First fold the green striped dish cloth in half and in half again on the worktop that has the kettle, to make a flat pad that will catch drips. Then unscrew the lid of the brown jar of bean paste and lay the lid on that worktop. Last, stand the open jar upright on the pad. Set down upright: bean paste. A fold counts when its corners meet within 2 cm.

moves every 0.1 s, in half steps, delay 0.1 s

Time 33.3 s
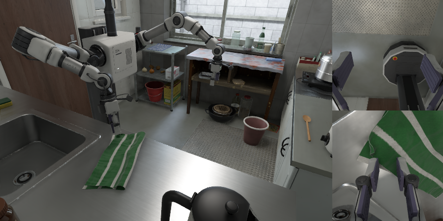C530 R446632437513597481556477420026e372539463 L581634578500600500452500412096e521540612

R524516470538500527500
R515522489527500517500
R498520512
R480512528502500499500
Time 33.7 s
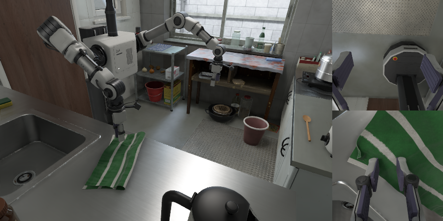C530 R449637434500600500558500418026e391536464 L582634578500600500452500412096e521540612

R472504536
R475502537
R480506530
R485512522
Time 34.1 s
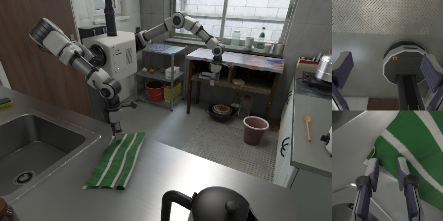C530 R445638441500600499558499418026e384537463 L581634579500600500452500412096e521540612

R487516516
R492514512
R494510507500500500493
R499504503
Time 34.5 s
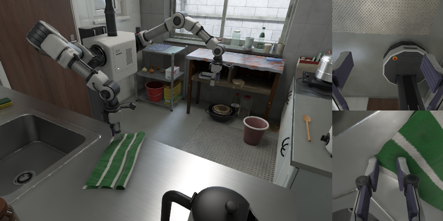C530 R443641442500600499558499418024e382539462 L582634578500600500452500412096e521540612

R502504499500500500490
R504504494500500500490
R503504492501500502493
R505502491501500502495
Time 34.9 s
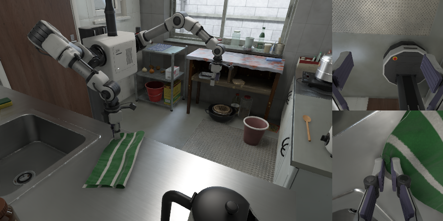C530 R444641441500600500558500418004e384539462 L582634579500600500452500412096e521540612

R506500493500500500500
R503498497
R498494501500500500526
R490492513
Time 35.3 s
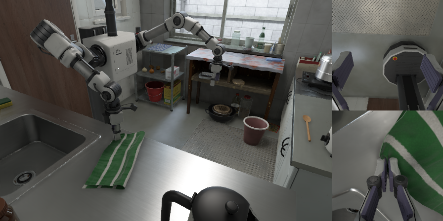C530 R445641440500600500558500418005e386538462 L582634578500600500452500412096e521540612

R485490522500500500525
R486480519
R492472512
R498478505
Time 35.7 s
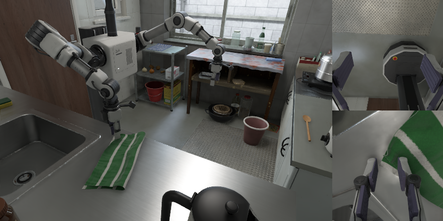C530 R443638443500600500558500418030e380538462 L581634578500600500452500412096e521540612

R499490503
hold
hold
hold
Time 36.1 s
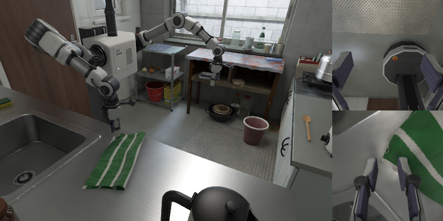C530 R443637443500600500558500418030e380537463 L582634578500600500452500412096e521540612

R497472497499504498500
R496452486499512498500
R492456457497530499500
R489476429497548499500
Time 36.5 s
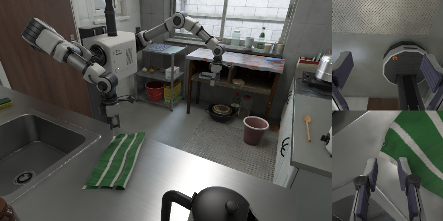C530 R442630438501600499549499413030e377537463 L582634579500600500452500412096e521540612

R488490412497560499500
R487496405497566497500
R486496403497566497500
R486494403497566497500
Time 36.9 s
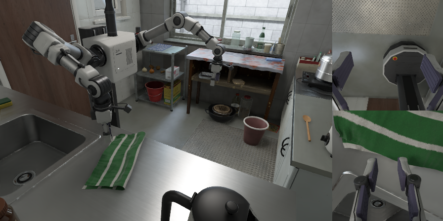C530 R440629419502600498506498400030e380540461 L582634578500600500452500412096e521540612

R486492403497566497500
R486494403496566495500
R486494402496566495500
R486494403498566494500
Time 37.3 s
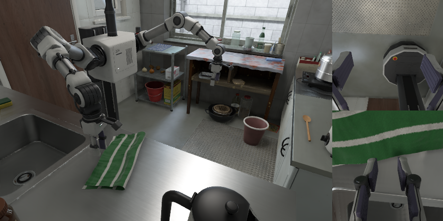C530 R437628398504600496460498408030e389545459 L582634578500600500452500412096e521540612

R488494403498568494500
R489498404496566495500
R490510422497552497500
R493524444497538497500
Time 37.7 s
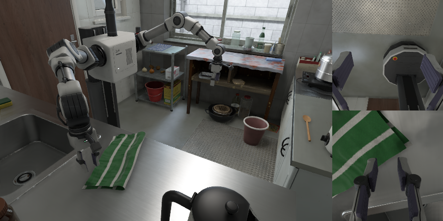C530 R435628379505600494424500434030e404559455 L582634578500600500452500412096e521540612

R496532471497522497500
R499532492497508499500
R500520504
R499506507
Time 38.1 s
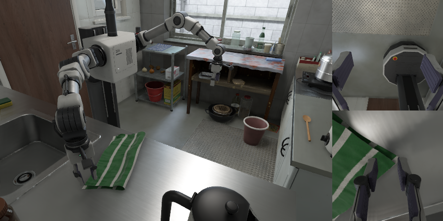C530 R435635374505600493419500442030e408569453 L582634578500600500452500412096e521540612

hold
hold
hold
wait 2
R498496510
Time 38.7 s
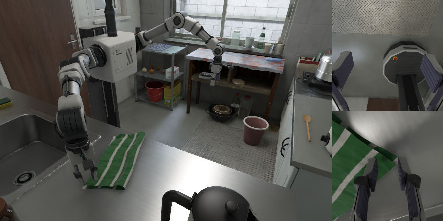C530 R435635374505600493419500442030e408569453 L582634578500600500452500412096e521540612

R498496512
hold
hold
hold
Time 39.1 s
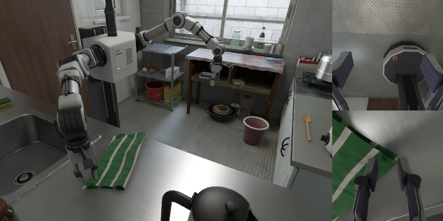C530 R435635375505600493419500442030e407567453 L582634578500600500452500412096e521540612

R499496518500492500500
R501492532501482502500
R505486557502468504500
R511482580502454506500
R514478598503440507500
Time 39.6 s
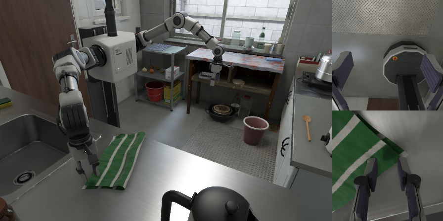C530 R436634383504600494430499429030e400554456 L582634578500600500452500412096e521540612

R517478608506432508500
R516484611506430508500
R515490609505430507500
R514496607505430502500
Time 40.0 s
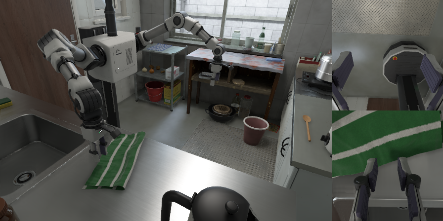C530 R440630404501600497471498404030e389542460 L582634578500600500452500412096e521540612

R514502607505432502500
R511508606503434501500
R511510604503432501500
R511510596503438501500
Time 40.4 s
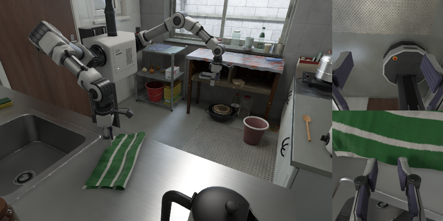C530 R443631426501600499520499402030e383538462 L582634578500600500452500412096e521540612

R510508583503446501500
R507506560503462501500
R502502539502476499500
R498500520502488499500
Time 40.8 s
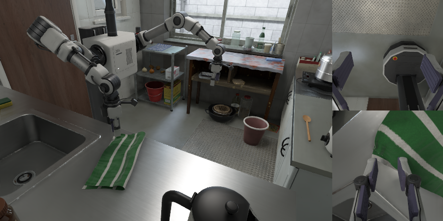C530 R445633440500600499552499414030e383535464 L582634578500600500452500412096e521540612

hold
hold
hold
R499498503
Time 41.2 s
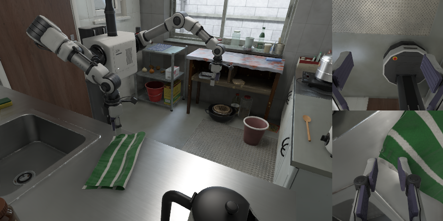C530 R445633442500600500555500416030e383535464 L582634578500600500452500412096e521540612

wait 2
R500498500
hold
R500498500
hold
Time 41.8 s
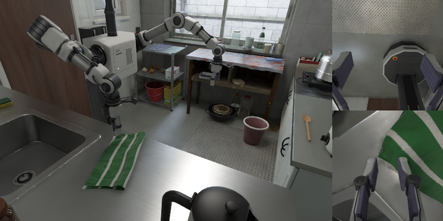C530 R445633441500600500554500416030e383535464 L582634578500600500452500412096e521540612

hold
hold
R500500504500508500500
R501504508501518502500
R505510511503532501500
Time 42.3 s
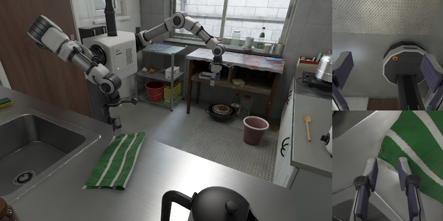C530 R446634441500600500551500414030e384534464 L582634578500600500452500412096e521540612

R506514515503542503503
R506518515505544502500
R506518513503540501500
R504520509502528499500
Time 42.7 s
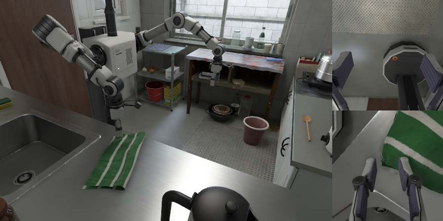C530 R447637444499600503525503403033e389535464 L582634578500600500452500412096e521540612

R501518506502514499500
R500514504
R499506503
R497502503
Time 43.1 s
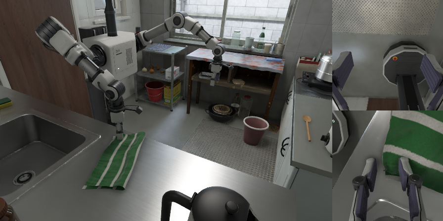C530 R448641444499600504515504401033e391536463 L582634578500600500452500412096e521540612

hold
hold
R500500500500500500493
R500500496501500502486
